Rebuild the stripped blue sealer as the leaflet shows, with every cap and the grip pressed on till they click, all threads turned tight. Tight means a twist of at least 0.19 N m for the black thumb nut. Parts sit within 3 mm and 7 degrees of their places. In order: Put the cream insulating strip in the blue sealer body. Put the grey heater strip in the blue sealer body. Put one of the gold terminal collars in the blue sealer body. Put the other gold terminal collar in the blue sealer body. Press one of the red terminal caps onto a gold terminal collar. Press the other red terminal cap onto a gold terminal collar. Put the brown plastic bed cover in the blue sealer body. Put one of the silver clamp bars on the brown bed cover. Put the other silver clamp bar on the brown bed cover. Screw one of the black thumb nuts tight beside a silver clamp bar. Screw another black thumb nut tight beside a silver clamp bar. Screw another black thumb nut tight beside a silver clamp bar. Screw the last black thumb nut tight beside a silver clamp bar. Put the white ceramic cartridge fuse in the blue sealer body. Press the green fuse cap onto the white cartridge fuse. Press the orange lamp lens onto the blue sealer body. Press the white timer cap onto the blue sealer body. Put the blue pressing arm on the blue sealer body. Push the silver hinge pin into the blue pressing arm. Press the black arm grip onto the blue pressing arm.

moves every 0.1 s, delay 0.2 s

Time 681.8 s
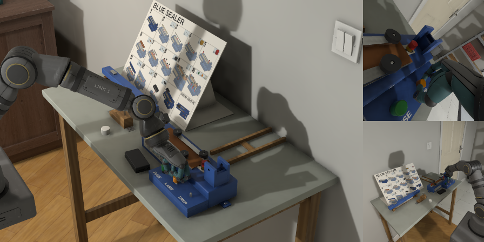C532 R498744557500600500575500434006t516526590i516550592m505538553e403668572

hold
hold
hold
R500501500t500508497i501491496
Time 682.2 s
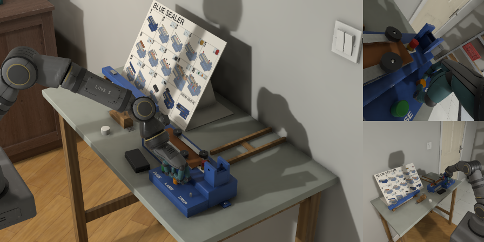C532 R498745557500600500575500434006t516526590i516550592m505538553e404669573

Rt500499500i500499500
Ri500501500
R499499501t500498500i500502500
R500497501t500498499i500502499
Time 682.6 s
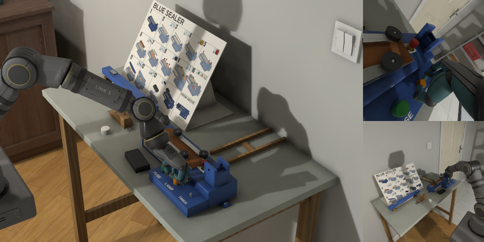C532 R498746557500600500575500434007t516525591i516551593m505538553e404669573

R500494500t500497500i500502499
R500491500t499496500i499507499m500499504
R500490500t499498500i499506499m500500505
R500492500t499499500i499504500m500500506
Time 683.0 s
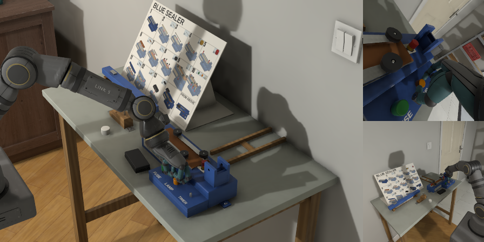C532 R498745557500600500575500434011t516522590i516554592m505538553e404668573

Rt499500500i499500500m500500505
Rm500500504
Rm500499503
hold
